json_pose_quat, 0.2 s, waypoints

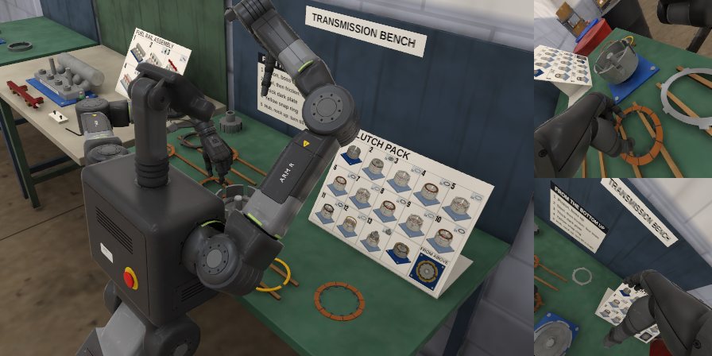R 435 48 1272, -1 0 -100, 100 0 -1, 96, tips 15 -12 123, 21 106 124, 4 106 125, -13 107 122, -28 104 102. L 397 287 902, 0 0 -100, 7 100 0, 26, tips 15 -18 125, 15 -75 126, 7 -44 75, -9 -40 66, -21 -39 60. Base. Camera -355 -711 1713, 59 60 -55, 72 -69 2
{"right": {"position": [0.435, 0.048, 1.272], "rotation": [0.001, -0.707, -0.707, 0.002], "gripper": 0.096, "thumb": [0.015, -0.012, 0.123], "index": [0.021, 0.106, 0.124], "middle": [0.004, 0.106, 0.125], "ring": [-0.013, 0.107, 0.122], "little": [-0.028, 0.104, 0.102]}, "left": {"position": [0.397, 0.287, 0.902], "rotation": [0.002, 0.035, 0.999, -0.001], "gripper": 0.026, "thumb": [0.015, -0.018, 0.125], "index": [0.015, -0.075, 0.126], "middle": [0.007, -0.044, 0.075], "ring": [-0.009, -0.040, 0.066], "little": [-0.021, -0.039, 0.060]}, "base": [0.000, 0.000, 0.000]}

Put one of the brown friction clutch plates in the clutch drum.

{"right": {"position": [0.435, 0.049, 1.272], "rotation": [0.001, -0.707, -0.707, 0.003]}, "left": {"position": [0.396, 0.287, 0.898], "gripper": 0.028, "thumb": [0.015, -0.015, 0.125], "index": [0.015, -0.077, 0.126]}}
